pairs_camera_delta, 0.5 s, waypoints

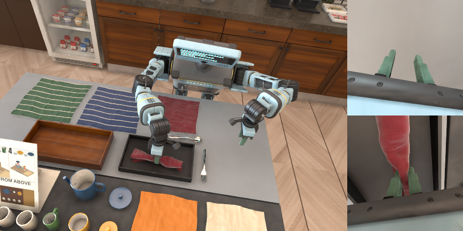R -77 208 1133, -10 77 63, -11 63 -77, 13. L 332 116 1171, -8 67 73, 13 -72 68, 40. Base. Camera 1010, 9 -68 -73

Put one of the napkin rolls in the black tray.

R: position x=-3 y=+17 z=-5 rotation rx=-0.6 ry=-0.3 rz=+0.3 grip=-5 | L: position x=+0 y=+1 z=+0 rotation rx=+0.1 ry=+0.0 rz=+0.0
